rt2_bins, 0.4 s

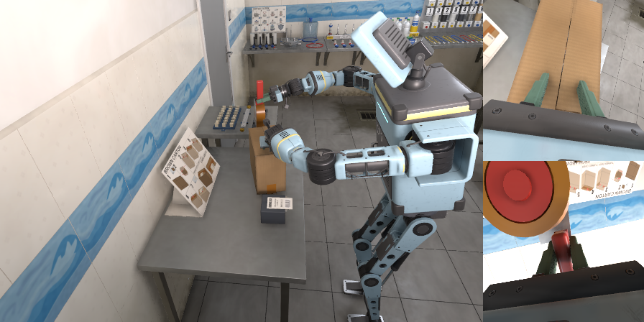R 626 -421 380, 94 21 -25, -23 97 -3, 22. L 547 -152 258, 16 -69 -70, -97 -23 0, 50. Base. Camera 448 1122 1044, 16 -81 -56, -99 -14 -7

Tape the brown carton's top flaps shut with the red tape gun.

0 127 131 145 125 128 127 255 128 128 128 128 128 128 138 128 128 128
